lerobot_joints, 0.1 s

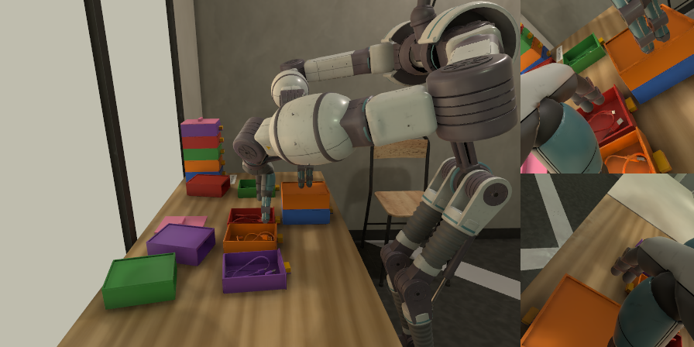R joints 102 30 -100 119 79 -46 -1, 484 120 157, -3 -4 -100, -1 100 -4, 119, tips 22 -24 146, 30 139 148, 6 140 149. L joints 90 65 -87 103 112 -56 -65, 609 278 115, 0 0 -100, -2 100 0, 119, tips 22 20 148, 30 -136 150, 6 -136 151. Torso joints 499. Base. Camera 589 1196 509, 3 -95 -31, -100 -3 -3
{"right_j1.pos": 102.2, "right_j2.pos": 30.3, "right_j3.pos": -100.1, "right_j4.pos": 118.6, "right_j5.pos": 79.2, "right_j6.pos": -46.3, "right_j7.pos": -0.8, "right_grip.pos": 100, "right_thumb_x.pos": 21.6, "right_thumb_y.pos": -23.5, "right_thumb_z.pos": 146.0, "right_index_x.pos": 30.4, "right_index_y.pos": 139.3, "right_index_z.pos": 147.8, "right_middle_x.pos": 6.2, "right_middle_y.pos": 140.0, "right_middle_z.pos": 148.6, "left_j1.pos": 89.7, "left_j2.pos": 65.4, "left_j3.pos": -87.0, "left_j4.pos": 102.5, "left_j5.pos": 111.8, "left_j6.pos": -55.9, "left_j7.pos": -64.5, "left_grip.pos": 100, "left_thumb_x.pos": 21.6, "left_thumb_y.pos": 20.1, "left_thumb_z.pos": 148.4, "left_index_x.pos": 29.6, "left_index_y.pos": -136.0, "left_index_z.pos": 150.2, "left_middle_x.pos": 6.2, "left_middle_y.pos": -136.1, "left_middle_z.pos": 151.1, "t1.pos": 499.2, "forward.pos": 0.0, "left.pos": 0.0, "turn_left.pos": 0.0}

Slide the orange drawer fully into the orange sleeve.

{"right_j1.pos": 102.2, "right_j2.pos": 30.1, "right_j3.pos": -100.1, "right_j4.pos": 118.5, "right_j5.pos": 79.1, "right_j6.pos": -46.4, "right_j7.pos": -0.7, "right_grip.pos": 100, "right_thumb_x.pos": 21.6, "right_thumb_y.pos": -23.4, "right_thumb_z.pos": 146.0, "right_index_x.pos": 30.4, "right_index_y.pos": 139.2, "right_index_z.pos": 147.0, "right_middle_x.pos": 6.2, "right_middle_y.pos": 140.1, "right_middle_z.pos": 148.5, "left_j1.pos": 89.7, "left_j2.pos": 65.4, "left_j3.pos": -87.0, "left_j4.pos": 102.4, "left_j5.pos": 112.0, "left_j6.pos": -55.9, "left_j7.pos": -64.8, "left_grip.pos": 100, "left_thumb_x.pos": 21.6, "left_thumb_y.pos": 20.3, "left_thumb_z.pos": 148.3, "left_index_x.pos": 29.5, "left_index_y.pos": -136.1, "left_index_z.pos": 150.2, "left_middle_x.pos": 6.1, "left_middle_y.pos": -136.2, "left_middle_z.pos": 151.0, "t1.pos": 499.2, "forward.pos": 0.0, "left.pos": 2.0, "turn_left.pos": 0.0}
